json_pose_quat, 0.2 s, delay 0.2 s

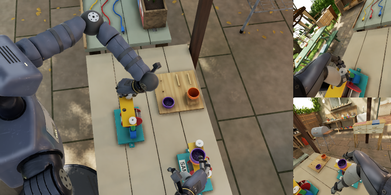R 501 -262 303, 7 76 -64, 100 -9 0, 96, tips 15 -12 123, 21 106 124, 4 106 125, -13 107 122, -28 104 102. L 456 158 173, 0 -1 -100, 59 -81 1, 22, tips 26 -30 123, 24 -64 124, 6 -69 125, -10 -42 56, -22 -42 51. Base. Camera 189 -553 1403, 23 46 -86, 91 -41 2
{"right": {"position": [0.501, -0.262, 0.303], "rotation": [0.284, -0.669, -0.612, -0.312], "gripper": 0.096, "thumb": [0.015, -0.012, 0.123], "index": [0.021, 0.106, 0.124], "middle": [0.004, 0.106, 0.125], "ring": [-0.013, 0.107, 0.122], "little": [-0.028, 0.104, 0.102]}, "left": {"position": [0.456, 0.158, 0.173], "rotation": [0.004, 0.951, 0.310, -0.003], "gripper": 0.022, "thumb": [0.026, -0.030, 0.123], "index": [0.024, -0.064, 0.124], "middle": [0.006, -0.069, 0.125], "ring": [-0.010, -0.042, 0.056], "little": [-0.022, -0.042, 0.051]}, "base": [0.000, 0.000, 0.000]}

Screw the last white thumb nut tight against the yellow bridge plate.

{"right": {"position": [0.500, -0.262, 0.303]}, "left": {"position": [0.454, 0.156, 0.174], "rotation": [0.002, 0.951, 0.309, -0.002], "gripper": 0.037, "thumb": [0.015, -0.020, 0.124], "index": [0.024, -0.071, 0.125], "middle": [0.006, -0.071, 0.125], "ring": [-0.010, -0.041, 0.062], "little": [-0.022, -0.040, 0.056]}}
